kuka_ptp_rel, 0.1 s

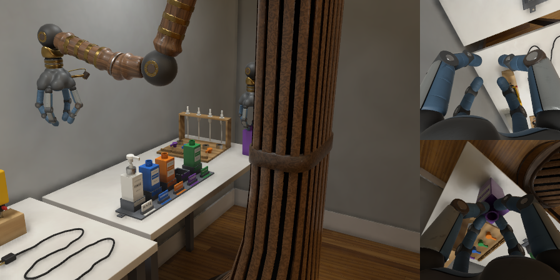R joints -36 -32 52 95 26 -75 -101, 291 -533 150, 0 0 -100, 12 99 0, 23, tips 0 -15 178, 24 0 177, 0 27 178, -24 0 176. L joints 32 14 -22 95 6 -107 17, 614 362 341, 0 0 -100, -91 -43 0, 50, tips 0 35 178, 34 0 179, 0 -35 179, -35 0 179. Torso joints 748. Base. Camera -549 1271 698, 49 -82 -30, -86 -52 0

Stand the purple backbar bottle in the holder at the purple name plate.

R: PTP_REL {A1 0.32, A2 -0.24, A3 -0.41, A4 0.88, A5 -0.03, A6 -0.47, A7 0.40}
R: GRIP(6.5)
R: SET_thumb({thumb_x 0.0, thumb_y 1.9, thumb_z -1.3})
R: SET_index({index_x -2.1, index_y 0.0, index_z -1.3})
R: SET_middle({middle_x 0.0, middle_y -2.2, middle_z -1.7})
R: SET_ring({ring_x 2.0, ring_y 0.0, ring_z -1.2})
L: GRIP(50.7)
